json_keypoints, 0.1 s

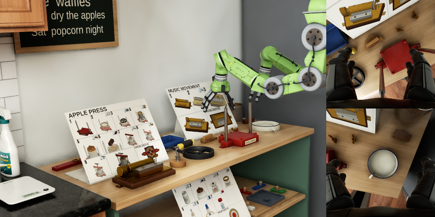R 512 -302 171, 22 -1 -97, 1 -100 1, 126, tips 18 -93 133, 18 93 135, -18 93 135, -18 -93 135. L 593 63 182, 19 -18 -96, -70 -71 0, 126, tips 18 74 147, 18 -74 147, -18 -74 147, -18 74 147. Base. Camera -309 2028 592, 52 -83 -19, -85 -52 -4
{"right": {"points": [485.0, -300.2, 288.1, 511.3, -228.6, 170.1, 512.3, -374.7, 172.1], "thumb": [18.4, -93.5, 133.4], "index": [18.4, 93.2, 134.6], "middle": [-18.4, 93.3, 134.6], "ring": [-18.4, -93.3, 134.6]}, "left": {"points": [569.7, 85.3, 297.2, 541.5, 11.1, 181.2, 644.1, 115.2, 181.8], "thumb": [18.4, 74.0, 146.6], "index": [18.4, -74.1, 146.5], "middle": [-18.4, -74.1, 146.5], "ring": [-18.4, 74.1, 146.5]}, "base": [0.0, 0.0, 0.000]}

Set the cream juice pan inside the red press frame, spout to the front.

{"right": {"points": [483.7, -305.2, 244.6, 491.2, -233.1, 124.2, 496.3, -379.1, 125.8], "thumb": [18.4, -93.9, 133.1], "index": [18.4, 94.5, 133.8], "middle": [-18.4, 94.6, 133.8], "ring": [-18.4, -94.6, 133.8]}, "left": {"points": [569.4, 85.2, 297.5, 541.2, 11.0, 181.5, 643.8, 115.0, 182.1]}, "base": [0.0, 0.1, 0.000]}
